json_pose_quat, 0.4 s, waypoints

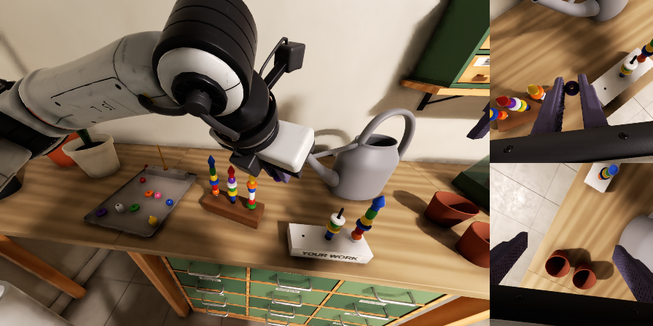R 392 -387 327, 0 0 -100, 94 34 0, 128. L 428 -33 233, 53 -31 -79, -52 -86 -1, 21. Base. Head 6 35. Camera 158 9 443, 81 9 -57, 10 -99 0
{"right": {"position": [0.392, -0.387, 0.327], "rotation": [0.001, 0.575, 0.818, -0.001], "gripper": 0.128}, "left": {"position": [0.428, -0.033, 0.233], "rotation": [0.085, 0.911, -0.254, 0.314], "gripper": 0.021}, "base": [0.000, 0.000, 0.000], "head": [0.104, 0.611]}

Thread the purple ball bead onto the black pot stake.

{"right": {"rotation": [0.000, 0.575, 0.818, 0.000]}, "left": {"position": [0.396, -0.127, 0.203], "rotation": [0.105, 0.893, -0.312, 0.308], "gripper": 0.000}}
